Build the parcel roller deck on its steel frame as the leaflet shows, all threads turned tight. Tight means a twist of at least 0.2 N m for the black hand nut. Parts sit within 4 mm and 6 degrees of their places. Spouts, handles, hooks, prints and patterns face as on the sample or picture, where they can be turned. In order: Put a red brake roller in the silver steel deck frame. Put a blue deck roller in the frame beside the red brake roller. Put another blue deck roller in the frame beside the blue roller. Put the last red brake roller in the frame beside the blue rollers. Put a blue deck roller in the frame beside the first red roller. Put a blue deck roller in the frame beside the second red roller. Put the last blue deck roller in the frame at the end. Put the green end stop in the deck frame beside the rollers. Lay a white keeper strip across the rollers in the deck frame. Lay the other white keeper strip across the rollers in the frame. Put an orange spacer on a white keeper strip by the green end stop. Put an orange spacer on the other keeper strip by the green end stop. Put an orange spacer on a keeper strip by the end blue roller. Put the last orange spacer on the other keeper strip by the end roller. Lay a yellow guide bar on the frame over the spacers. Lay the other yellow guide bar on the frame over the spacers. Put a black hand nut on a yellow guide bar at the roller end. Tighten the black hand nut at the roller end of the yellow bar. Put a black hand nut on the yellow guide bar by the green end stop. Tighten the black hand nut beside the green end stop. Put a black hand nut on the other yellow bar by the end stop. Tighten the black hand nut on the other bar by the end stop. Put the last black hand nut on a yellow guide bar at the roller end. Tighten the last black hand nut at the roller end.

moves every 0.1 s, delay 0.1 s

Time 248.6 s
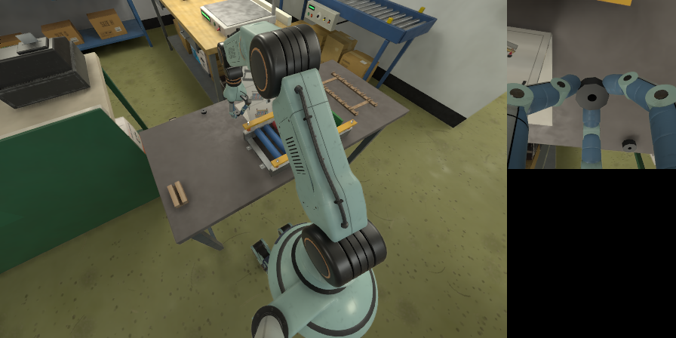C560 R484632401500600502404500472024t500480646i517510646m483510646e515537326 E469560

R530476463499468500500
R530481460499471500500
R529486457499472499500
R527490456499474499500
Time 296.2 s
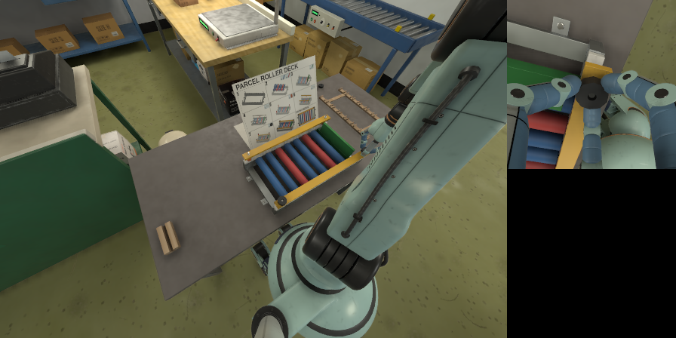C560 R610633348501600500510500401023t500481646i518508646m483511646e563514301 E469560

R500498500500533500500
R500498500500533500500t500525486i466488477m529478476
R500498500500531500500
R500498500500519500500i465490477m527475476
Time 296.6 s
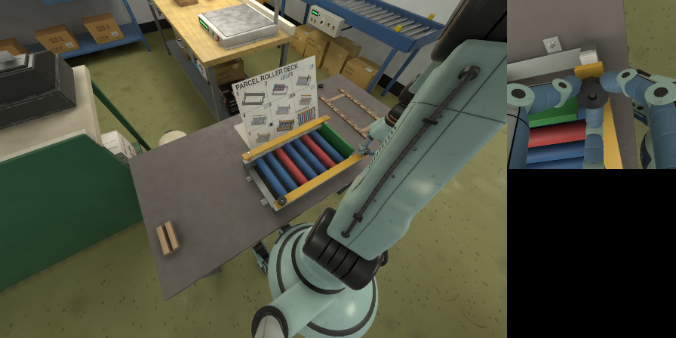C560 R610633348501600500469501405023t500482645i519506646m485513646e563514301 E469560

hold
Ri464492477m526473476
hold
Ri463493477m526472476
hold
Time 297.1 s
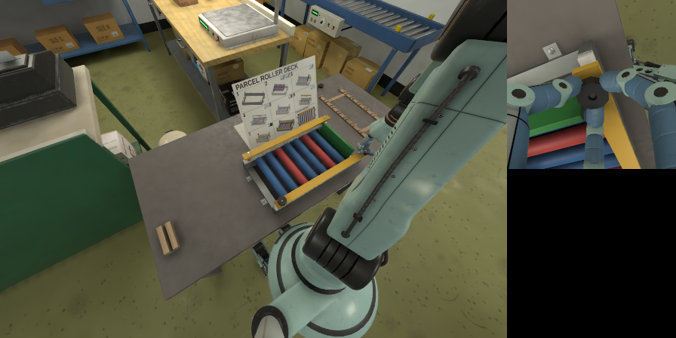C560 R610633348501600500464501407023t500482645i519506646m485513646e563514301 E469560

R500497499
Rt501524486i462494476m526471475
hold
hold
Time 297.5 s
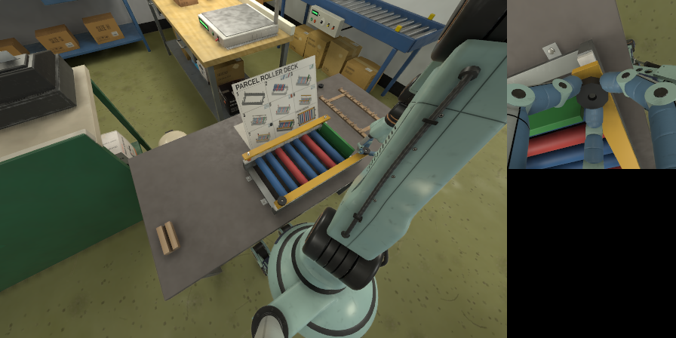C560 R610632348501600500464501407023t500482645i518507646m484512646e563514301 E469560

Rt500513494i479495490m516486490
Rt500501500i500499500m501500500
Rt500498500i502501500m499501500
Rt500496500i503502500m497502500
Rt500494499i504504499m494502499
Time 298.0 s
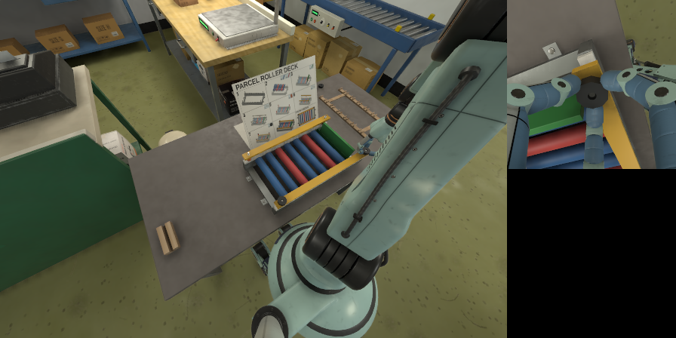C560 R610632348501600500464501407028t500479646i521507646m483514647e563514301 E469560

R500499500t500494500i503506500m494501500
Rm495500500
hold
Rm499499500
